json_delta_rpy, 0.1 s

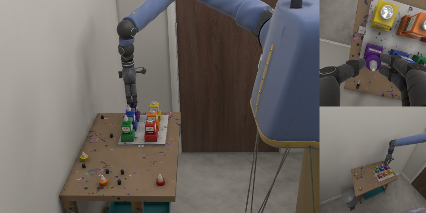R 723 -334 123, -1 0 -100, -18 98 1, 29, tips 0 -27 176, 15 25 177, -15 25 177. Base. Camera 412 1325 946, 9 -88 -46, -100 -7 -6

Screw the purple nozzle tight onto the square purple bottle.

{"arm": {"rotation": {"roll": 0.1, "pitch": 0.1, "yaw": 10.3}}}
